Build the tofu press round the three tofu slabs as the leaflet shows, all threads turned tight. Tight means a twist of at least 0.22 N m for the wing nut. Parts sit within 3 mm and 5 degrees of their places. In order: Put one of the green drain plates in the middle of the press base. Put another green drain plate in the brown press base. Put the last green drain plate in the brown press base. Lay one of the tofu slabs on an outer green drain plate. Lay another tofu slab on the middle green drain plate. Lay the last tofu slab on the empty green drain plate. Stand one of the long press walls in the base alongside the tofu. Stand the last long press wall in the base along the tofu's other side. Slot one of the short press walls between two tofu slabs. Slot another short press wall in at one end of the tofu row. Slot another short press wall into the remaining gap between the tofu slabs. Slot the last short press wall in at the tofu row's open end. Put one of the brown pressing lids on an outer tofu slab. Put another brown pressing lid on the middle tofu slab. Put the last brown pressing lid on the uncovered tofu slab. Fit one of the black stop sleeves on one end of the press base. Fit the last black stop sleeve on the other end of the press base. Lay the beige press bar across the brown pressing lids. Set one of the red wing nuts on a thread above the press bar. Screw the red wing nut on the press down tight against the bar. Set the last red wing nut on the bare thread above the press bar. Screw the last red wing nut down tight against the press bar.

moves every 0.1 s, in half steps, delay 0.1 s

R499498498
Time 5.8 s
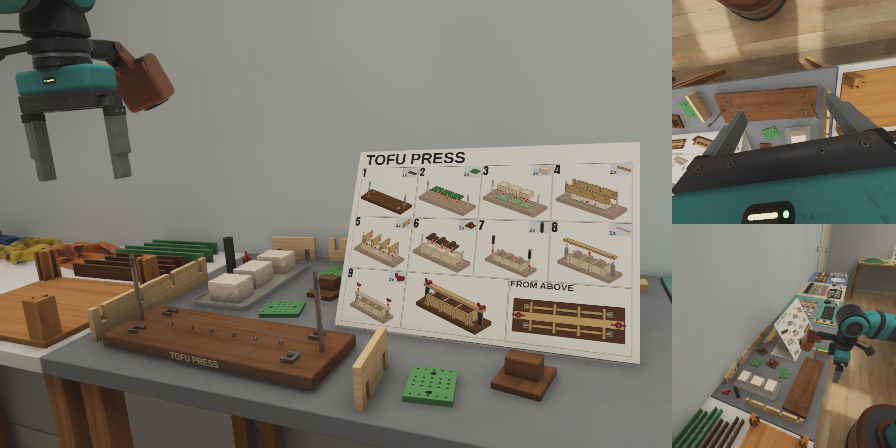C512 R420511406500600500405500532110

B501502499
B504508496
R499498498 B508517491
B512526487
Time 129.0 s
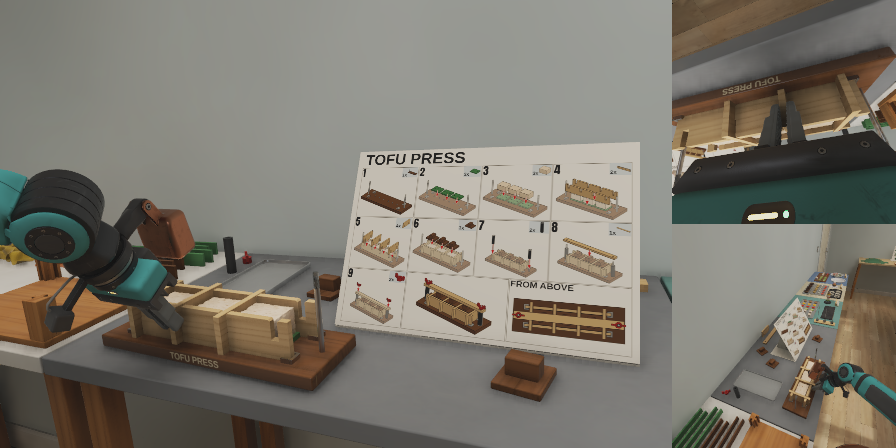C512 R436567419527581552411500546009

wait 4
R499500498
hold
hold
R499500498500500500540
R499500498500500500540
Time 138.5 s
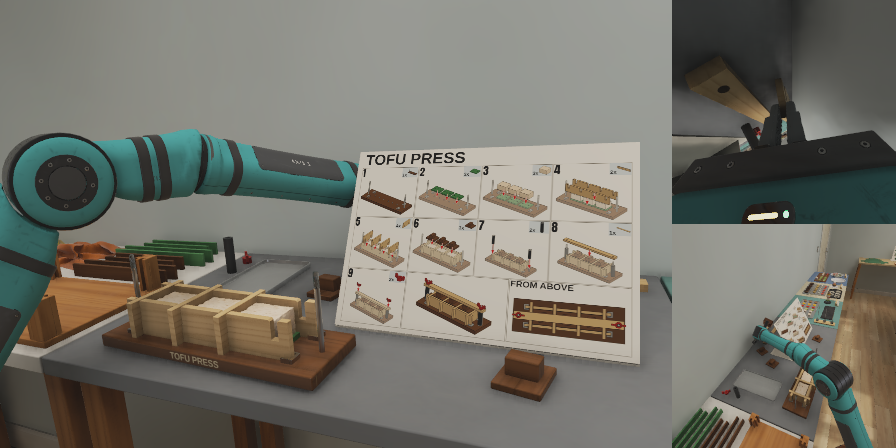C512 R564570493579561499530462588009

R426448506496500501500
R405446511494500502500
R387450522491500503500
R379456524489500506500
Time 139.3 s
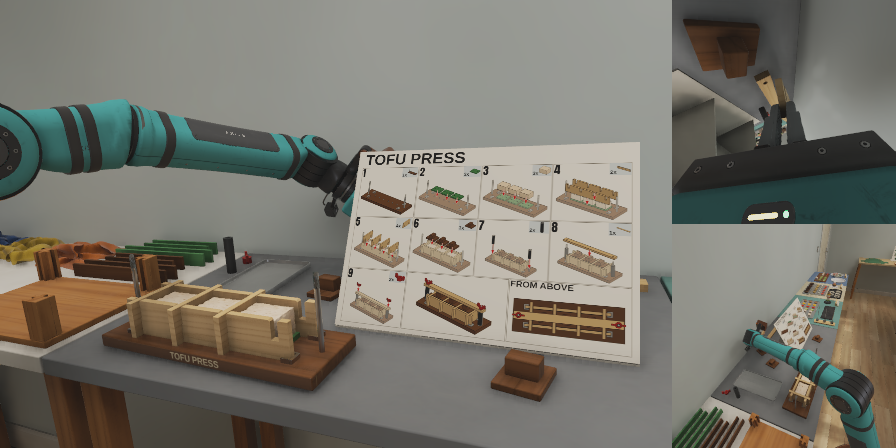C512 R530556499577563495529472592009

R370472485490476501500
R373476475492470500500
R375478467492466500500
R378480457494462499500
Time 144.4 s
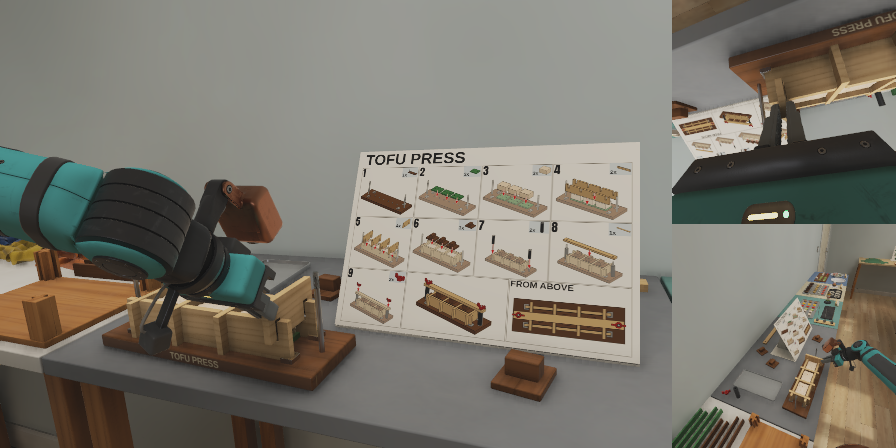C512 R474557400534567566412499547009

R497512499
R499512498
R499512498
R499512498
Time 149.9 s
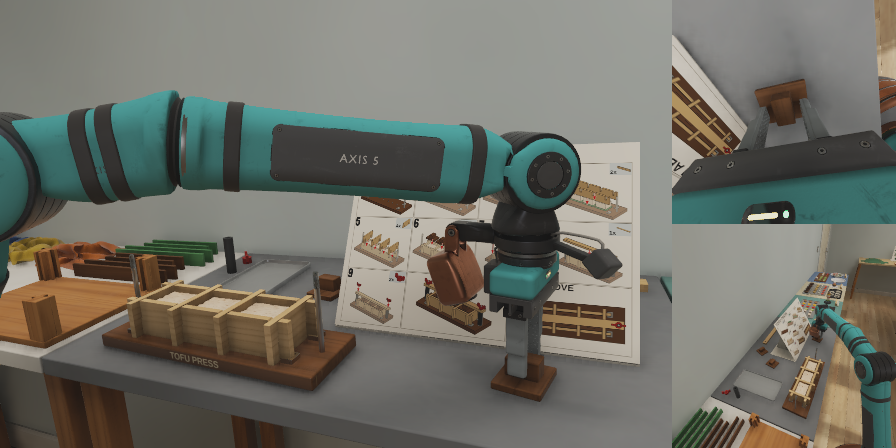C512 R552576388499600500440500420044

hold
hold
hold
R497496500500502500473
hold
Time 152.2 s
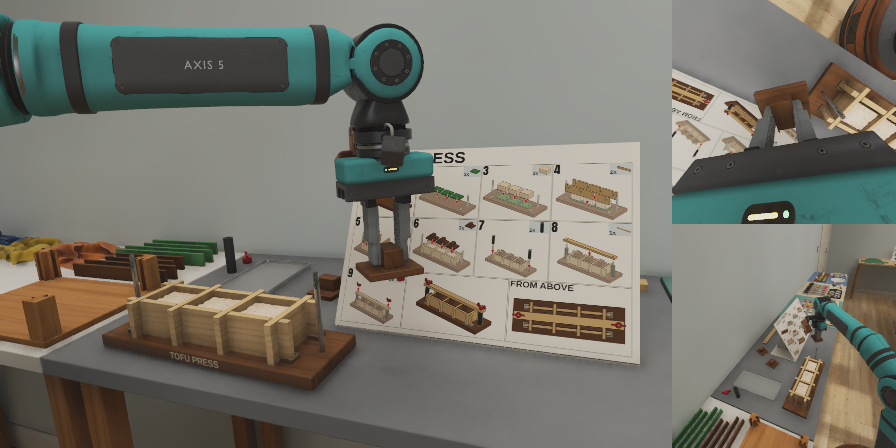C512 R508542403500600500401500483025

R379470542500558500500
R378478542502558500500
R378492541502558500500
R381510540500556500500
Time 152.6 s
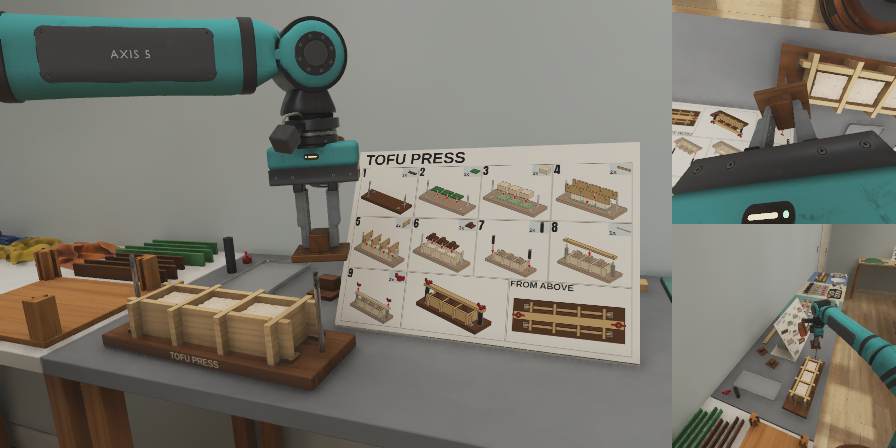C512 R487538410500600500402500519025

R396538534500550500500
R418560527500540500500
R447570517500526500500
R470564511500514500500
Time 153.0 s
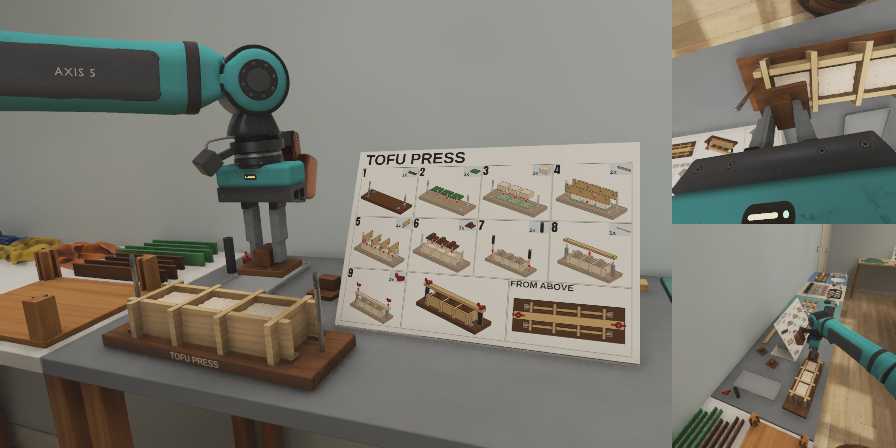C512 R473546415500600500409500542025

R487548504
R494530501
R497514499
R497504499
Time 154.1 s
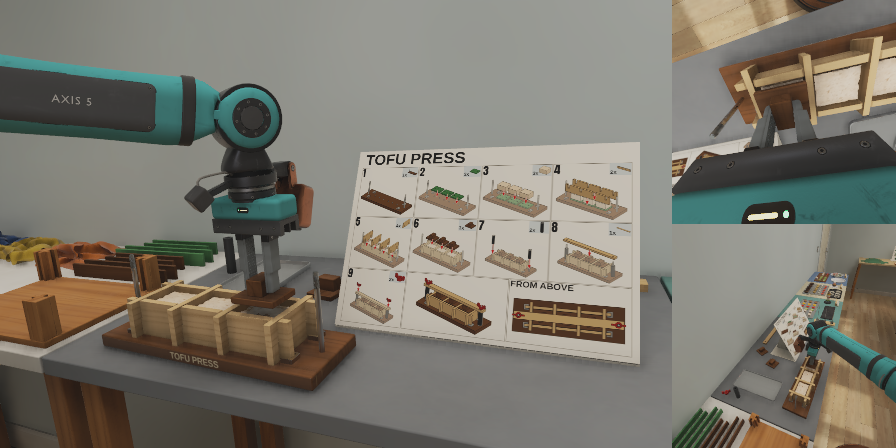C512 R470555416500600499411500545025

R497514499
R497514499
R497512499
R497510499
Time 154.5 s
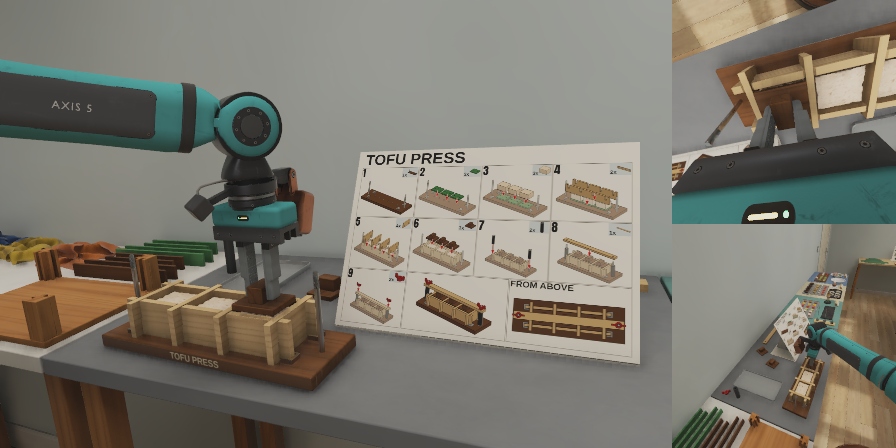C512 R470558416500600500411500546025

R497508499
hold
hold
hold
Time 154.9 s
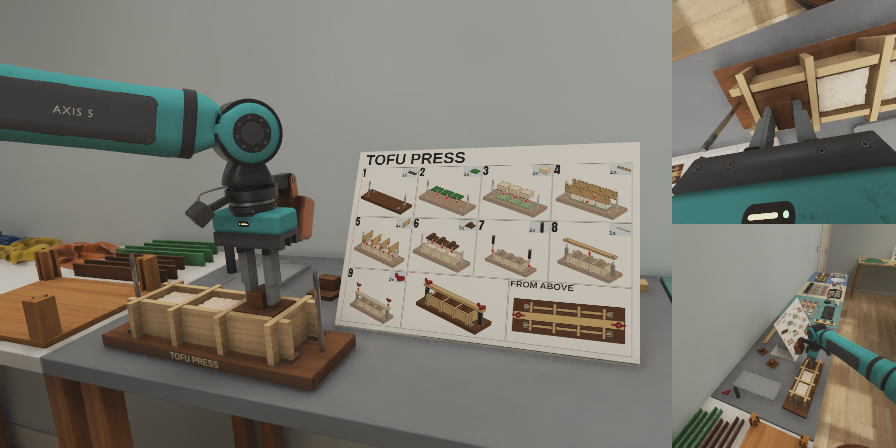C512 R470560416500600500411500546025

R498498501500500500533
hold
hold
hold
hold
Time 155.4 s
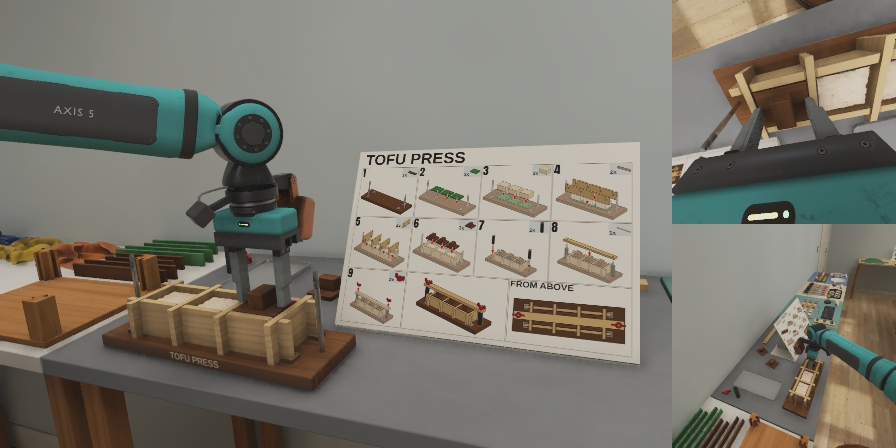C512 R470560416500600500411500546058

hold
R497476499
R499454507
R503446537500502500500
R510458571500504500500
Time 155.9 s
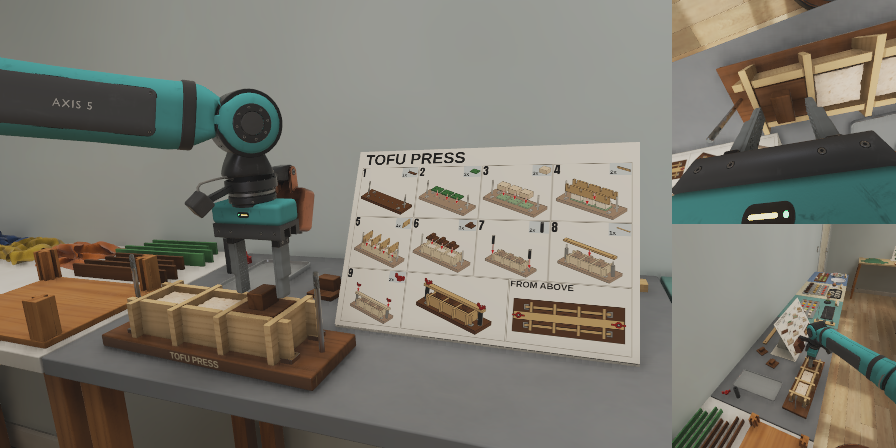C512 R471555417500600500411500546058

R515478601500506500500
R516494611500508500500
R519504615500508500500
R524510615500508500500
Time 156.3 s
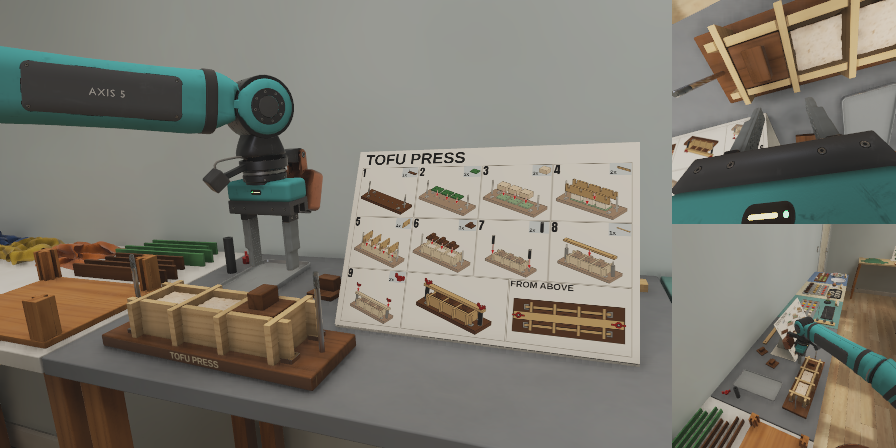C512 R474552434500600500413500550058

R530516615502508499500
R535522609502508499500
R541528606502508499500
R547532600501508502500
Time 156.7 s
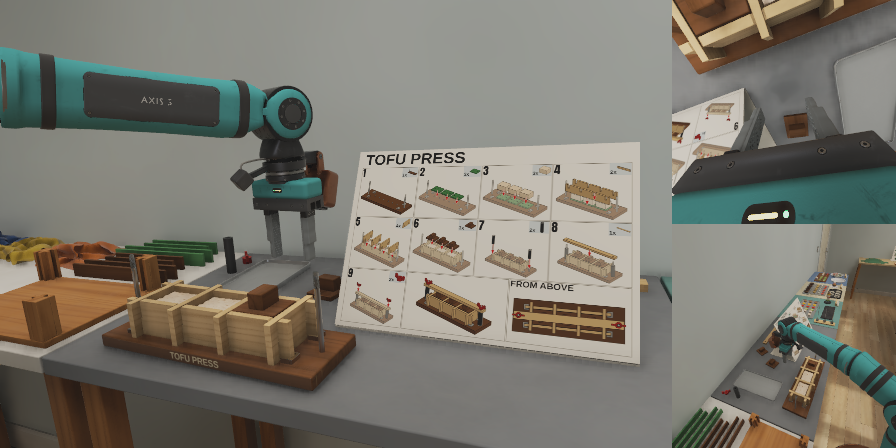C512 R479555454500600500416500554058

R549534594501508502500
R549534585
R540532569502504499500
R531530554502504499500
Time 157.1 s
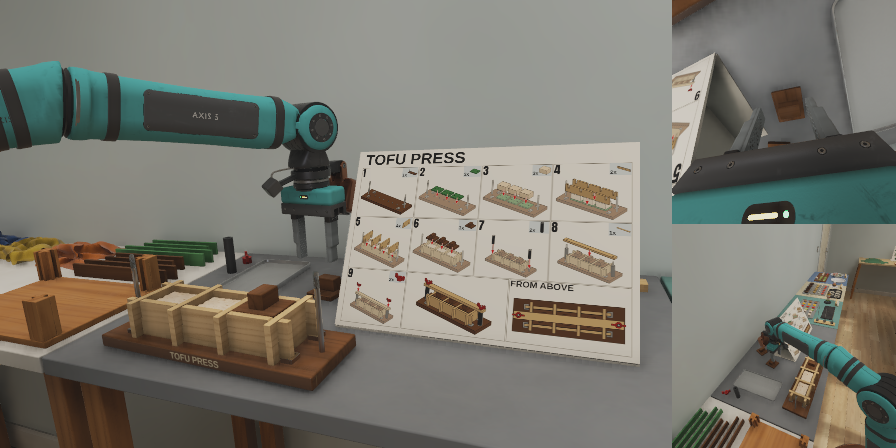C512 R488562470499600500418500557058

R516524530
R507520513
hold
R497504500
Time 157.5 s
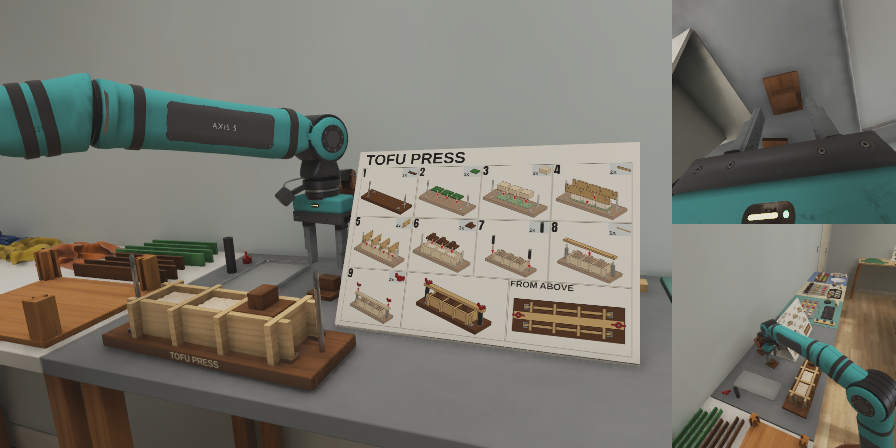C512 R492566476499600500419499559058

hold
hold
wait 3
R497516500
R497534500499500498500
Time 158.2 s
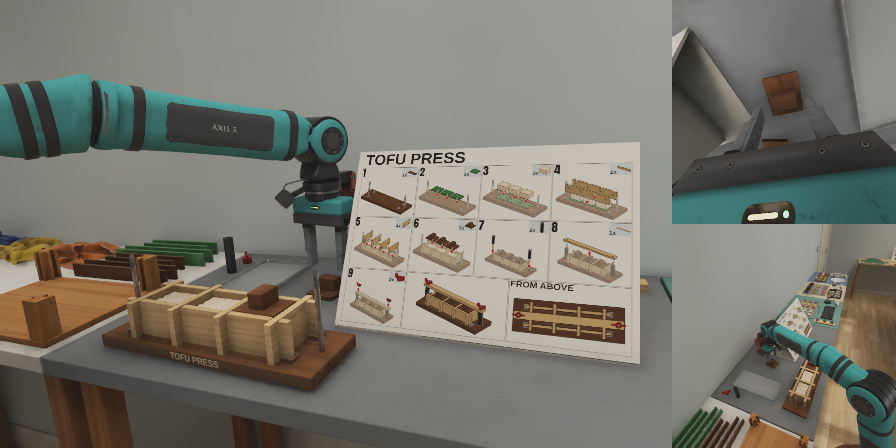C512 R492567476500600500419500559058

R499546498
R500542500
R497532500
R497522500
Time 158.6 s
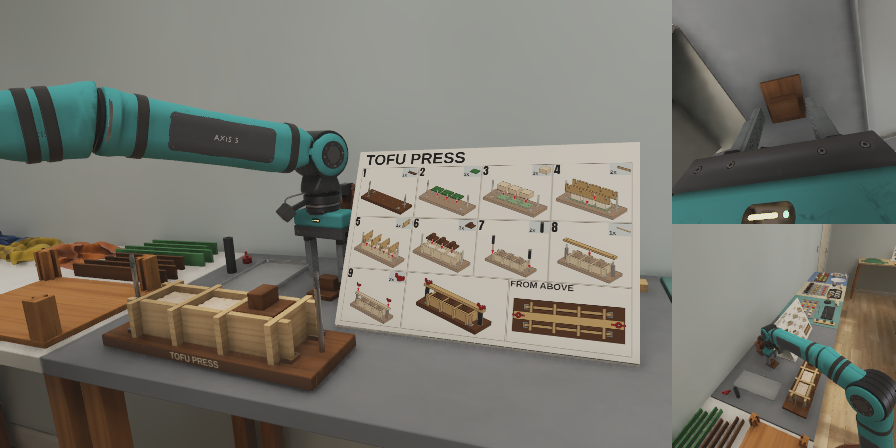C512 R492574476500600500419500559058

hold
hold
hold
R497498500500502500473
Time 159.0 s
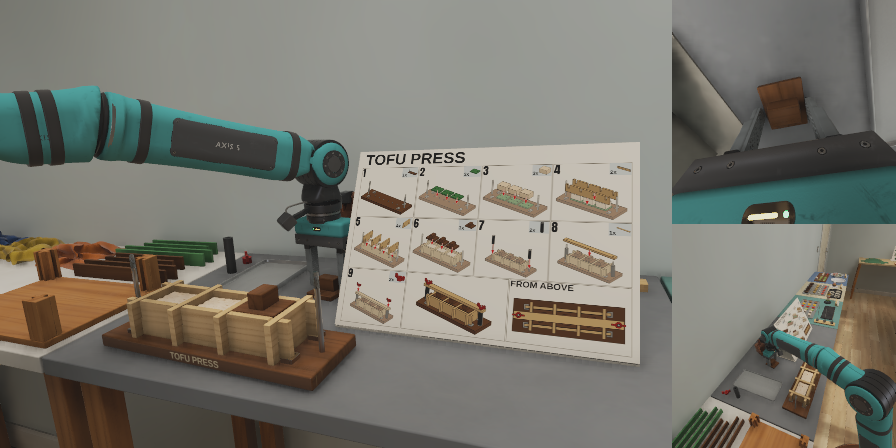C512 R492577476500600500419500559058

hold
R497498500500500500500
hold
hold
hold
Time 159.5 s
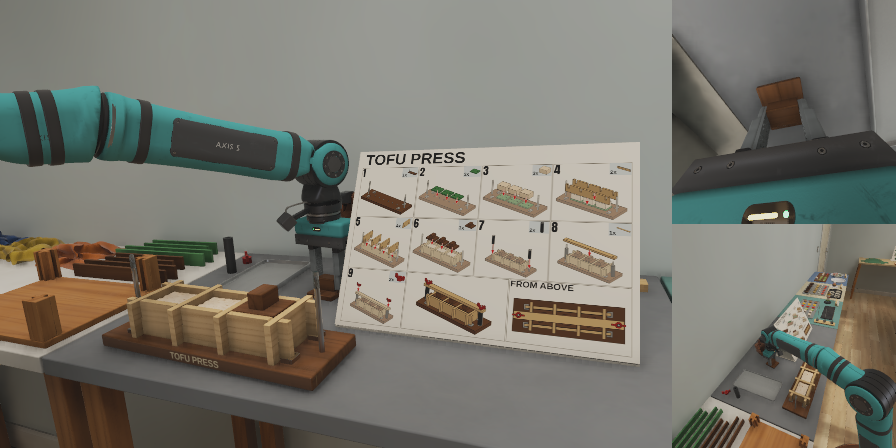C512 R492577476500600500419500559039

R494472499
R486446495500502500500
R464418484500506500500
R442410471500514500500
R421414454500530500500
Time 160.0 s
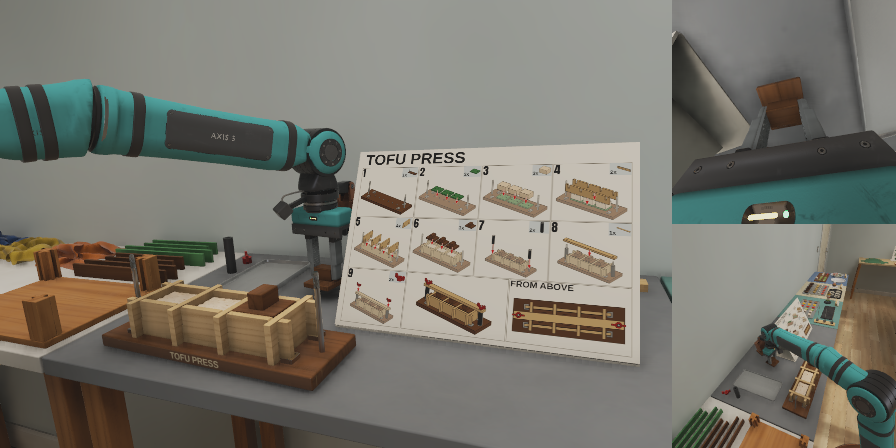C512 R488568474500600500421500561039

R412426440500546500500
R413440430500556500500
R417450427500560500500
R426458426500560500500
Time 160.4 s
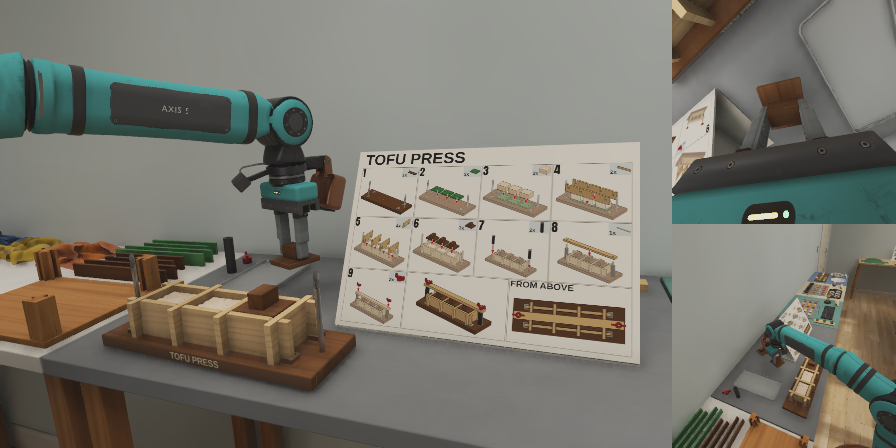C512 R476557466500600500437500577039

R433464428500560500500
R442472427500560500500
R449478426499562502500
R457484425497562501500
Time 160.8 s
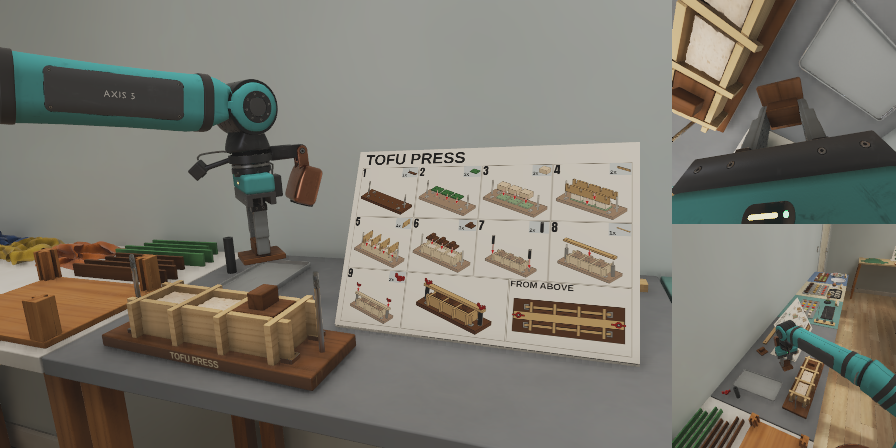C512 R463550453501600501469500595039

R465488427498562500500
R469494426498560500500
R470496425500560500500
R471500430500558500500
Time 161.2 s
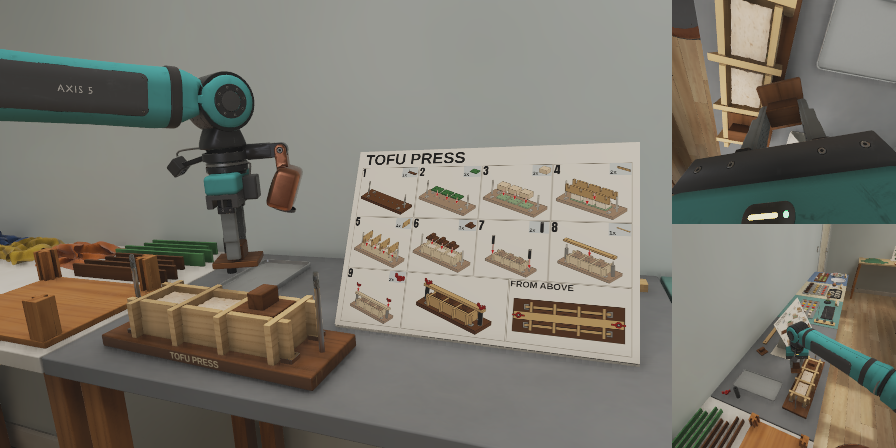C512 R457549440500600500507500600039

R475504433500554500500
R480516447498542501500
R485528463498530501500
R490530481500516500500
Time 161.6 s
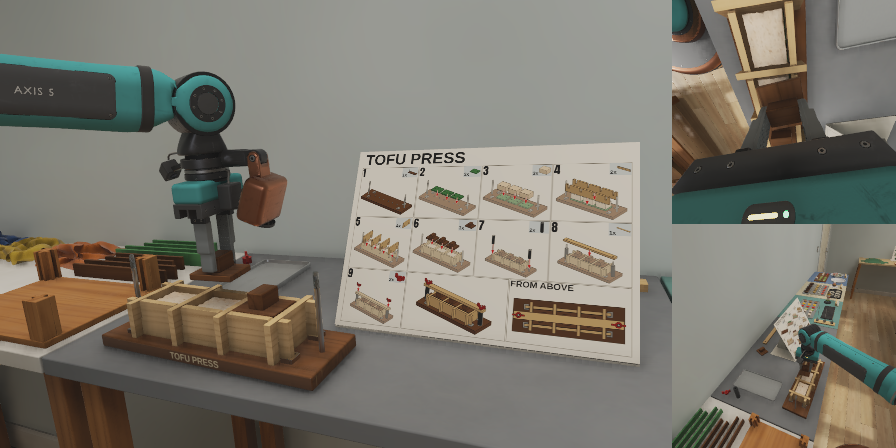C512 R453550428500600500539500592039

R494524492
R498514496500502500500
hold
hold
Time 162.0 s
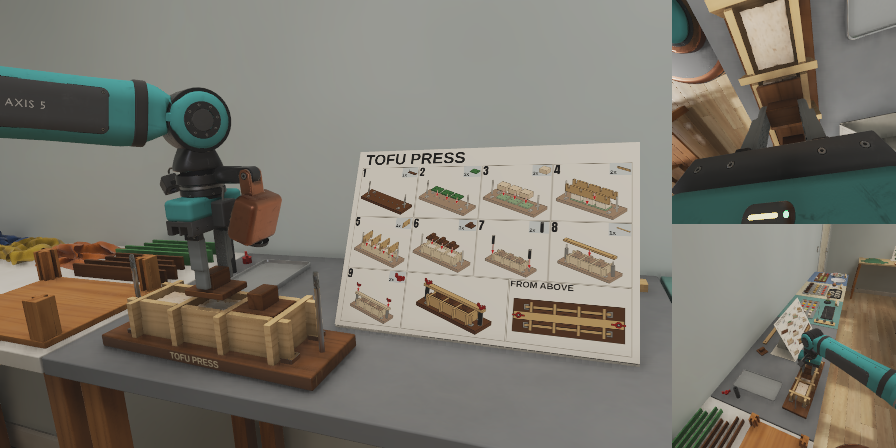C512 R452555426500600500546500589039

hold
hold
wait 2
R497504499
R497510499
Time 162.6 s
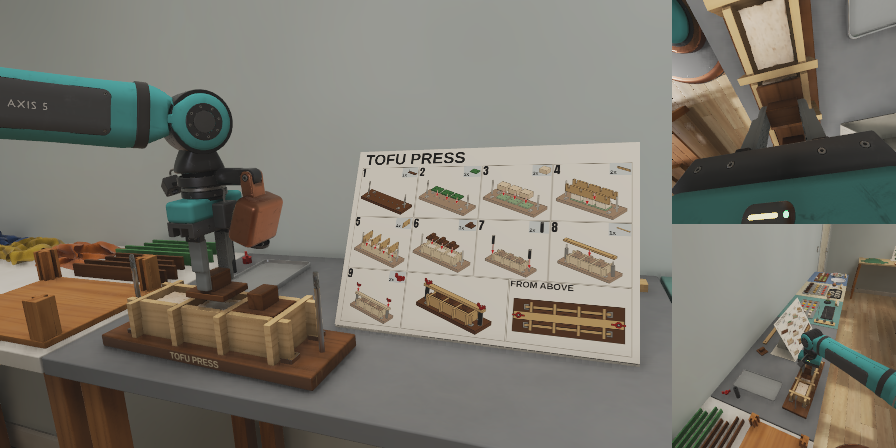C512 R452555426500600500546500589039

R498514501
R498514501
R498514501
R497512499
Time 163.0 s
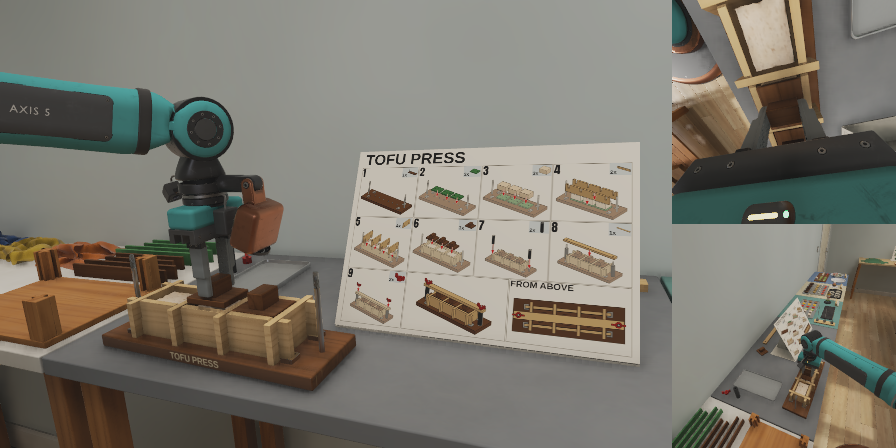C512 R452558426500600500546500589039

R497508499
R497504499
hold
hold
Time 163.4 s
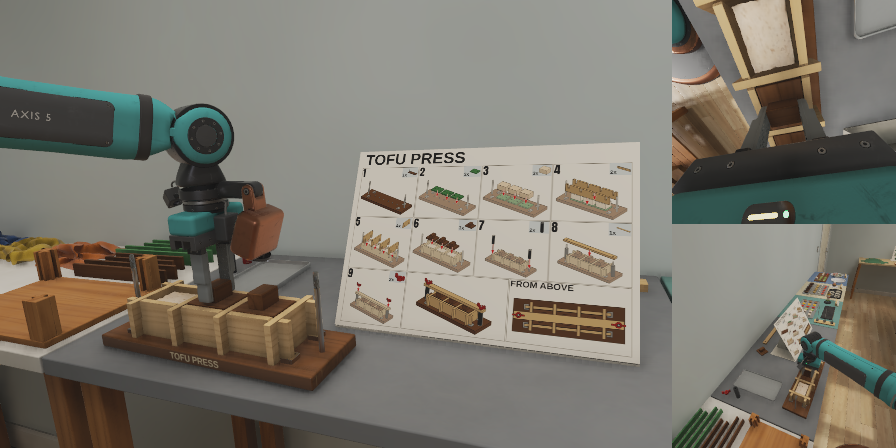C512 R452560426500600500546500589039

hold
R497498499502500499519
hold
hold
R499498498
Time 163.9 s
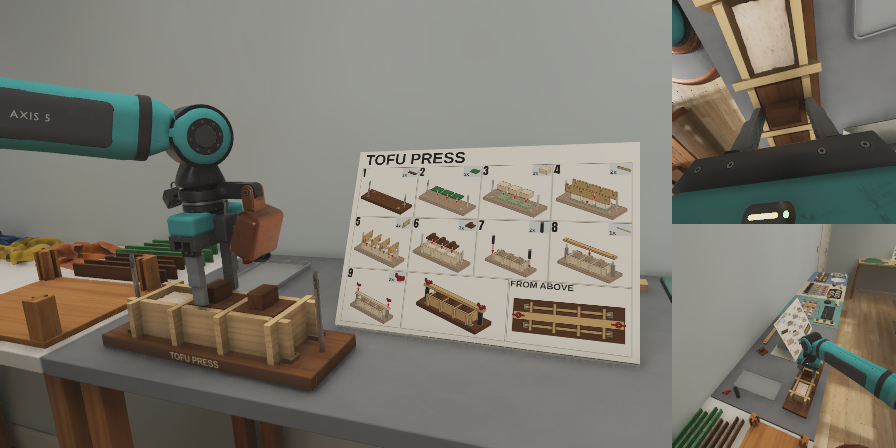C512 R452560426500600500546500589058

hold
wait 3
R498472501
R498450510499502498500
R501436542499504498500
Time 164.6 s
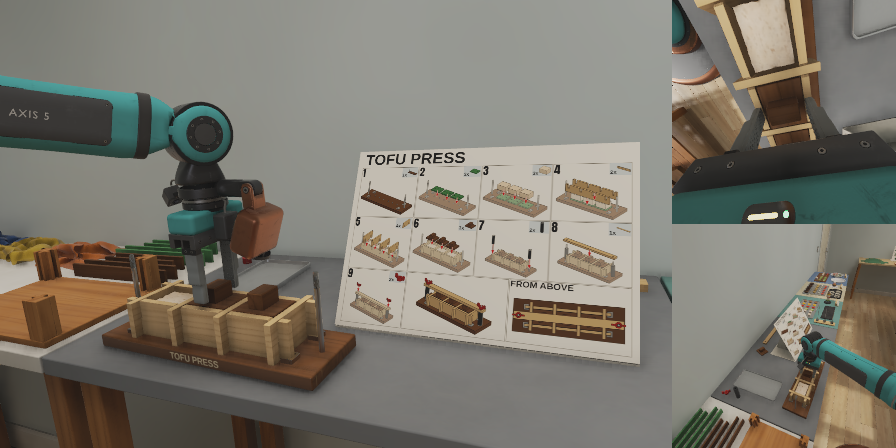C512 R452558426500600501546499589058

R505444579498506496500
R508464609498510496500
R510482624498510496500
R512498628498512497500
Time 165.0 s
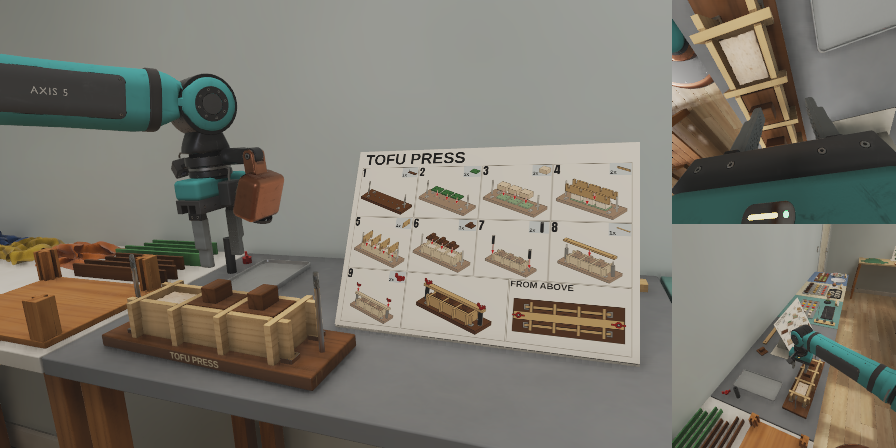C512 R453549440502600499550500587058

R516506630498512497500
R520510629498512497500
R525512629498510497500
R529514627497510495500
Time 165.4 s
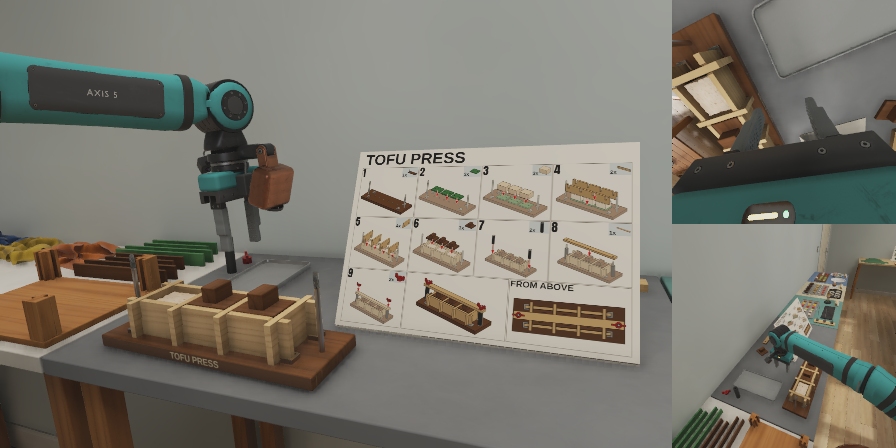C512 R456550463504600497556500583058

R535514626498512494500
R544514621499512496500
R554512617499512496500
R564514610498510497500
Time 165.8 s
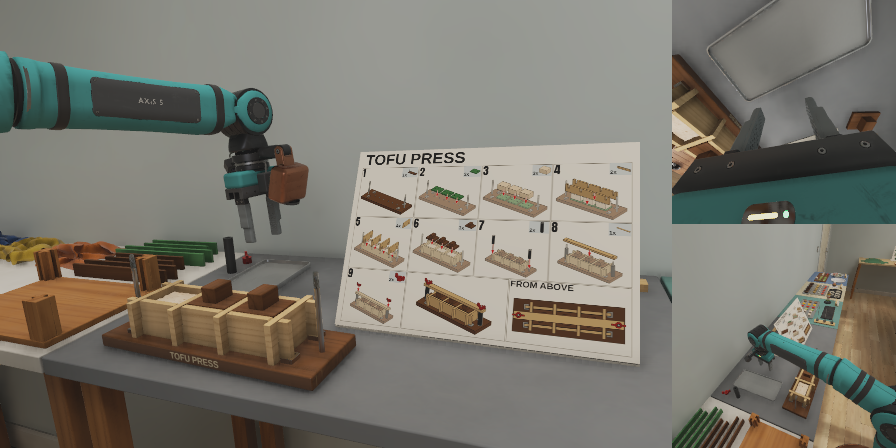C512 R463553485507600495562500579058

R576514603498510497500
R594514586497512497500
R608514566499512496500
R619512539498512494500
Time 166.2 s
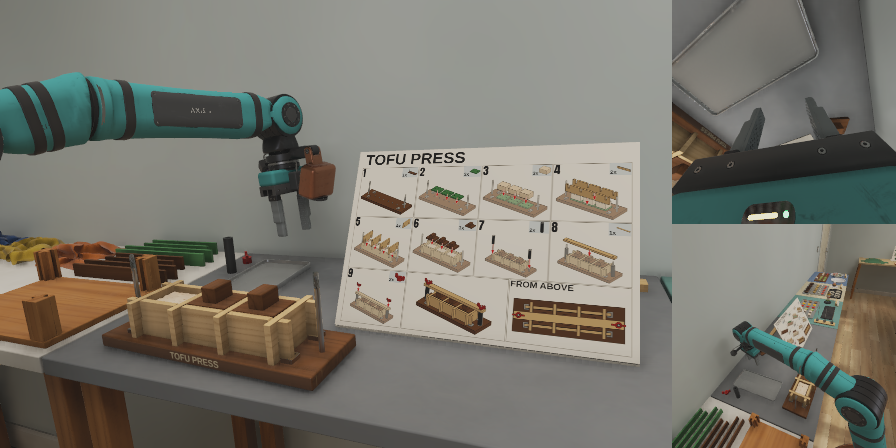C512 R480556504508599492568501574058

R625512515497512494500
R626514491496512496500
R626516471496510496500
R618518456496510496500
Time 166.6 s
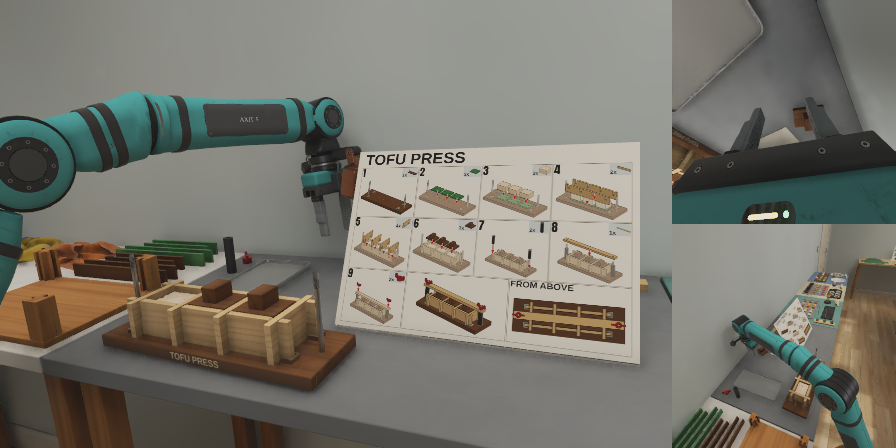C512 R503559505510599489573501569058

R606520449498510496500
R583524454498508496500
R563524462498506496500
R537524476
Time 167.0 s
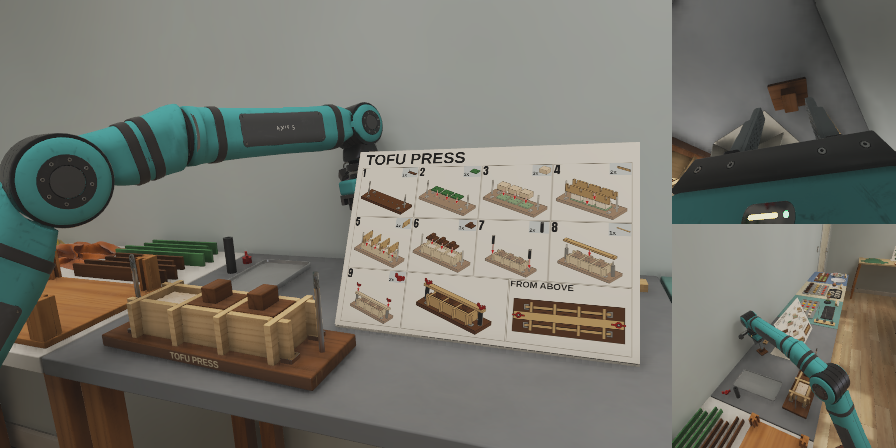C512 R518563497511599487576500565058

R516518487498502499500
R504512495
hold
hold
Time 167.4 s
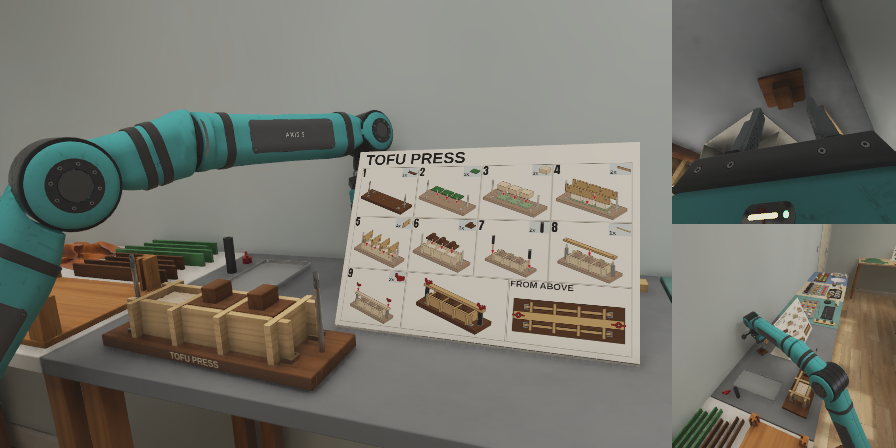C512 R522566495511598486577500564058

hold
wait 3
R496516499500500500486
R496534499
R496546499
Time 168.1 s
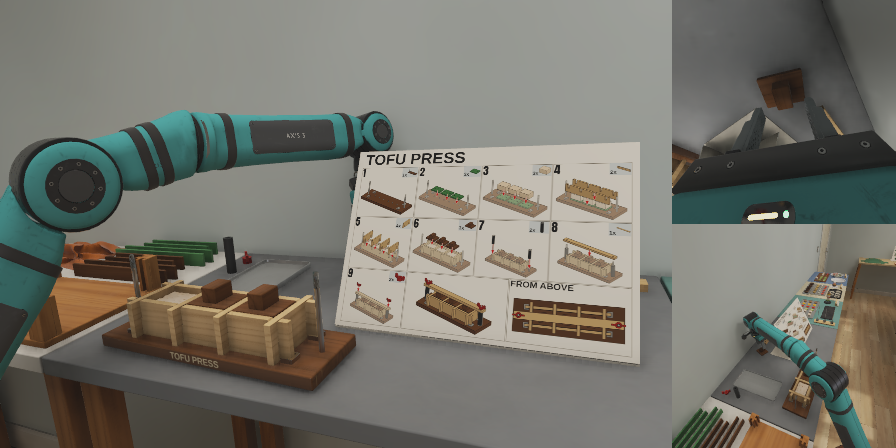C512 R522567495511598486577500564045

R497542500
R497532500
R497520500
hold
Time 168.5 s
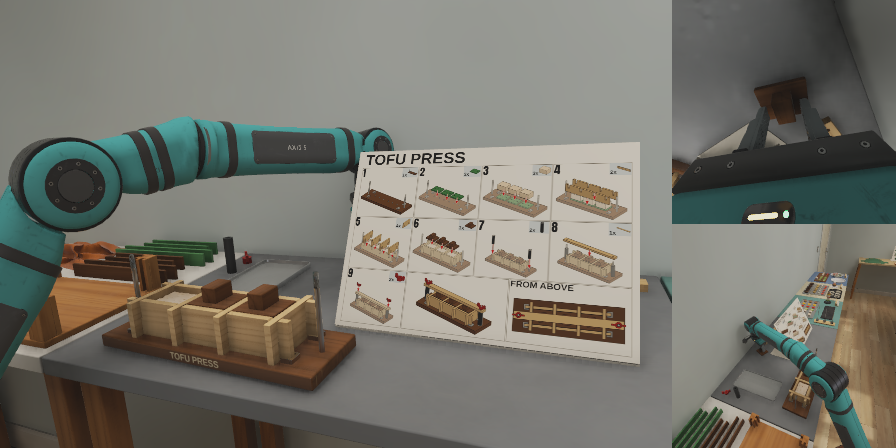C512 R522575495511598486577500564044

R497502500
hold
hold
R498496499501500498473
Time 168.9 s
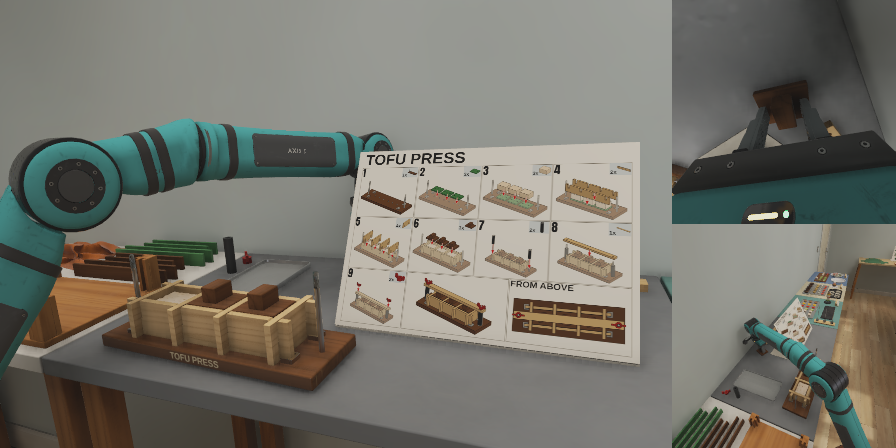C512 R522577495511598486577500564044

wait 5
R497496500500500500490
hold
hold
hold
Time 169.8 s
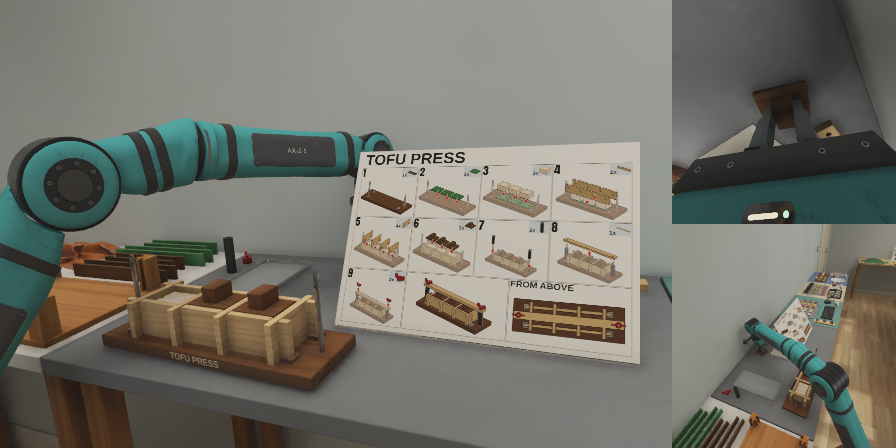C512 R522577495512598487577500564025

hold
R487478503
R475460508
R443450518500498500500
R414454527
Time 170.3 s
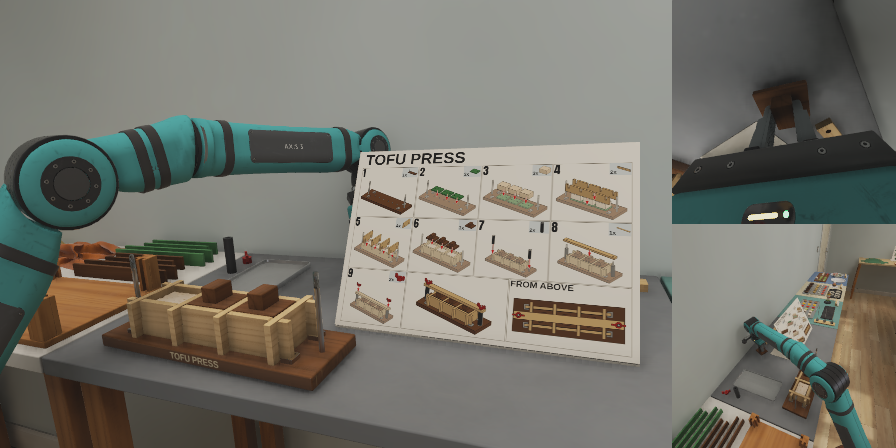C512 R518572496512598487576500564025

R391462533
R382466528500502500500
R377466511500508500500
R377464490500518500500
